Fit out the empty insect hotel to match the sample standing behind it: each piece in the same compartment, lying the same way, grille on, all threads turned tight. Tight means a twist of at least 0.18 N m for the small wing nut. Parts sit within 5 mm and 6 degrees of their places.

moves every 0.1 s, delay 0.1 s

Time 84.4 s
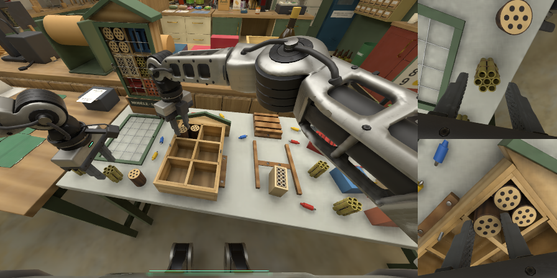C548 R475591339510599492563500578035e528524302 L422596303500600499499499400050e372523253 E500549

R500505501 L500506500
hold
hold
R500500500500500500510 L500500500500500500480
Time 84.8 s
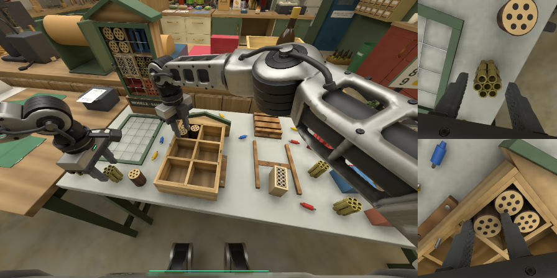C548 R475593339510599492563500578035e527526302 L421598303500600500499500400050e372523254 E500549

hold
hold
hold
L500499500500500500494
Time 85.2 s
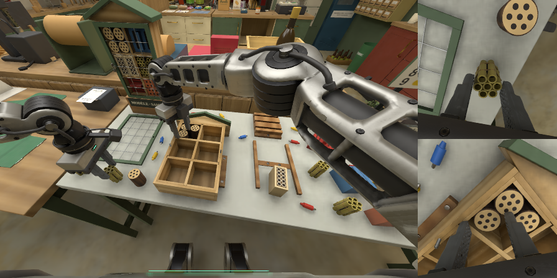C548 R475593339510599492563500578045e527526302 L421598303500600500499500400035e372523254 E500549

hold
hold
hold
R500493499 L500494500
R503485498 L500487500
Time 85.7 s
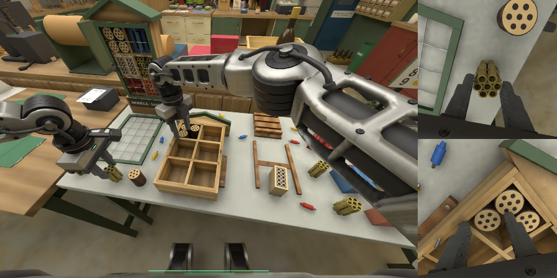C548 R475593339510599492563500578045e527526302 L421598303500600500499500400035e372523254 E500549

R515480493 L501474500
R530481486500500501505 L505464501
R543487478501500501500 L518464504500499500500
R552495473501501501500 L533469508
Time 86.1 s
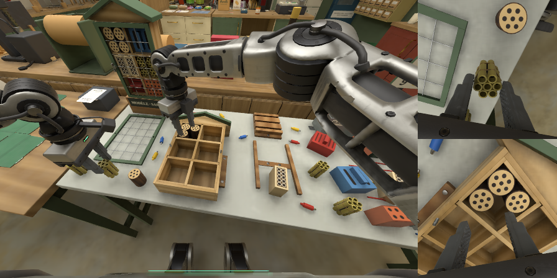C548 R481586336509599493563500578050e538518305 L422587303500600500499500400035e372522252 E500549

R557500471500501501500e566481497 L547479512500498500500
R558501471500500502500e564484491 L558488514500497500500
R558500470 L563494515
R559500470500500501500 L564496515500498499500
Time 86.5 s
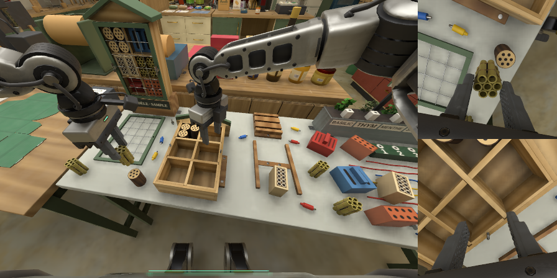C548 R504585324507600495563500578050e566510304 L441577308499600500502500400035e381512270 E500549

R559501471501500501500 L563496515500497499500
R558501470501500501500 L563496516500497499500
R558500470500500501500 L564496516500497499500e556491535
R558500470500500501500 L563496515
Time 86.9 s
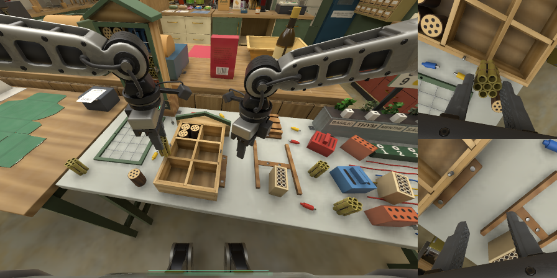C548 R529585311505600497563500578050e593508293 L469576314499600499506499400035e402506290 E500549

R559501470500500501500e554508447 L559495515501498500500
R559501470501500501500 L554497514501498500500
R559500470 L542501511
R559500470500500500500 L529507508501499499500
